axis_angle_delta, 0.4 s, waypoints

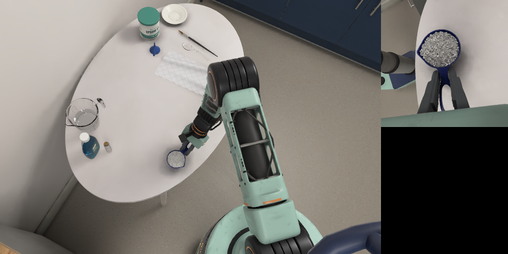R 373 -264 28, 16 53 -83, 96 -29 0, 16. Camera 244 122 1267, 11 -37 -92, -89 -44 7

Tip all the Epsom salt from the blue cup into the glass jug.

position: 0.0 0.0 0.4; rotation: -0.99 0.17 0.01 0.2; gripper: 0.0
